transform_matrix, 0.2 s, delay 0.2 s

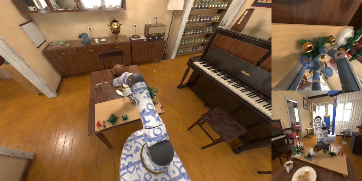R 557 -31 66, -22 -60 -77, -27 -72 64, 26, tips 0 28 102, 16 7 147, -16 7 147. Base. Head -18 47. Camera 16 127 778, 65 -21 -73, -31 -95 0
matrix: 0.935 -0.275 -0.225 0.557 -0.355 -0.715 -0.602 -0.031 0.005 0.643 -0.766 0.066; gripper: 0.026; thumb: 0.000 0.028 0.102; index: 0.016 0.007 0.147; middle: -0.016 0.007 0.147
base: 0.000 0.000 0.000
head: -0.313 0.820

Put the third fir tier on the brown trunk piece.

matrix: 0.967 -0.200 -0.158 0.547 -0.255 -0.741 -0.621 -0.049 0.008 0.641 -0.767 0.143; gripper: 0.011; index: 0.006 0.005 0.144; middle: -0.006 0.005 0.144
